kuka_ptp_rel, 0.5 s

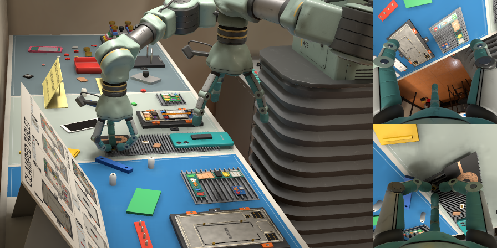R joints 84 1 -102 50 -114 91 -9, 607 -8 15, 0 0 -100, -85 -52 0, 18, tips 0 -17 133, 15 9 133, -14 8 133. L joints 114 55 -102 120 -110 110 -61, 409 263 221, 0 0 -100, 0 -100 0, 142, tips 0 82 147, 71 -41 147, -71 -41 147. Torso joints 356. Base. Camera 786 1410 696, -23 -89 -39, -97 22 6

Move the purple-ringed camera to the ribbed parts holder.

R: PTP_REL {A1 3.04, A2 10.65, A3 0.74, A4 19.40, A5 -2.39, A6 1.33, A7 16.83}
R: GRIP(10.6)
R: SET_thumb({thumb_x 0.0, thumb_y 1.3, thumb_z -0.4})
R: SET_index({index_x -1.8, index_y -0.9, index_z -0.7})
R: SET_middle({middle_x 1.3, middle_y -1.1, middle_z -0.9})
L: PTP_REL {A1 0.00, A2 -0.08, A3 0.02, A4 0.01, A5 0.01, A6 0.01, A7 0.08}
